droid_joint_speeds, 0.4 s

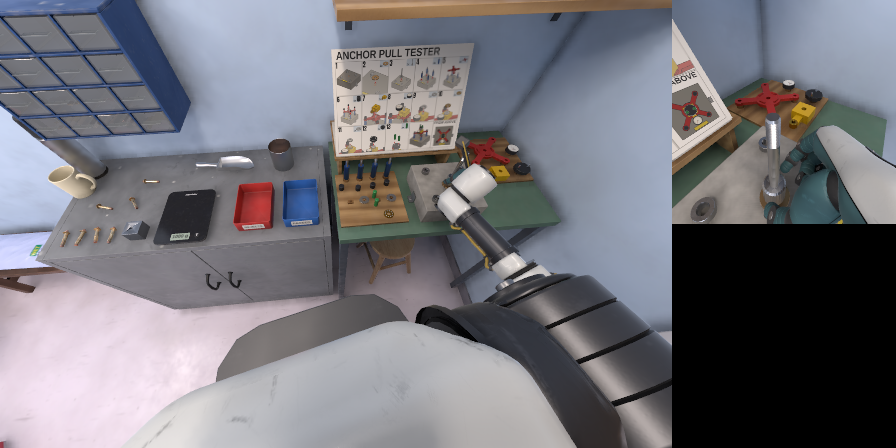R joints -9 45 100 -1 -64 117, 437 -545 927, 56 2 -83, 5 -100 1, 22, tips 15 21 124, 15 73 125, 6 44 75, -10 40 66, -21 39 60. Torso joints 417. Base. Camera 58 -27 1505, 49 -15 -86, -30 -95 0

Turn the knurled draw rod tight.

[0.13, -0.26, 0.01, -0.18, -0.09, -0.13, 0.77, 0.000, 0.000, 0.000, 0.000, 0.000, 0.000, 0.000, 0.000, 0.000, 0.000, 0.000, 0.000, 0.000, 0.000, 0.000, 0.000, 0.000, 0.000, 0.000]
